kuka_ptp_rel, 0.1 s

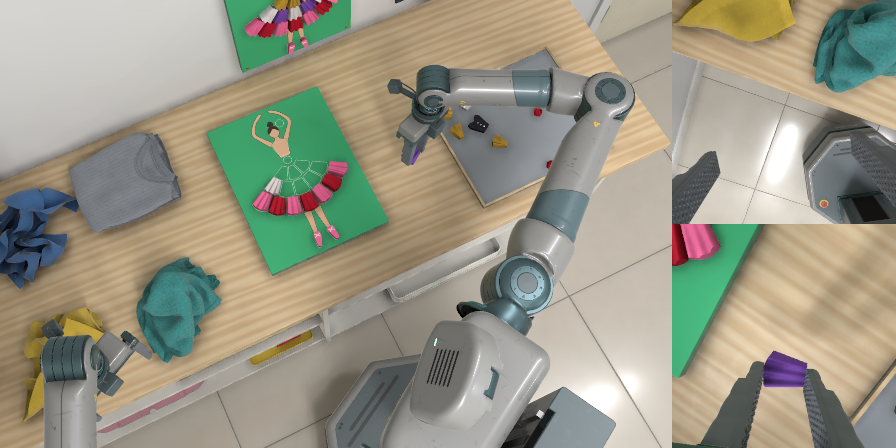R joints 99 86 -102 120 -84 83 38, 432 -474 886, 0 14 -99, -9 -99 -14, 40. L joints 123 52 -104 102 -68 98 -131, 561 322 1104, 0 0 -100, 0 -100 0, 128. Torso joints 640. Base. Camera 118 228 2479, 21 -27 -94, -81 -59 -1

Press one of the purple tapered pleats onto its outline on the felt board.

R: PTP_REL {A1 -0.06, A2 -4.31, A3 -0.37, A4 -1.75, A5 0.53, A6 -0.58, A7 -2.07}
R: GRIP(33.8)
